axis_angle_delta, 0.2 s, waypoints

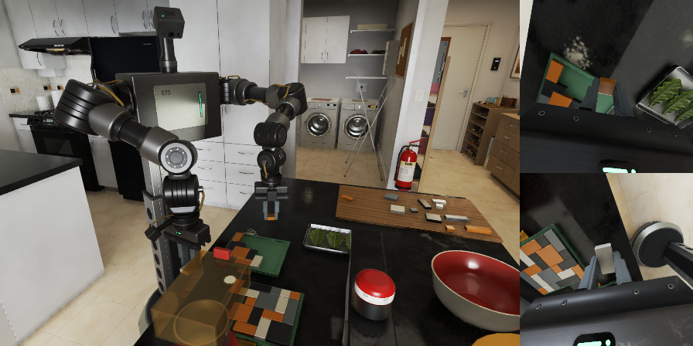R 605 -266 1012, 0 0 -100, -95 -31 0, 25. L 547 78 997, 0 0 -100, 65 76 0, 25. Base. Camera 1172 -536 1496, -69 62 -36, 67 74 0

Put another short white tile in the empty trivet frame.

right position: -0.1 0.0 0.0; rotation: -0.79 -0.62 0.07 0.2; gripper: 2.1
left position: 1.1 -5.4 -0.7; rotation: 0.01 0.01 -1.00 9.5; gripper: 2.1
base: 0.0 0.0 0.0
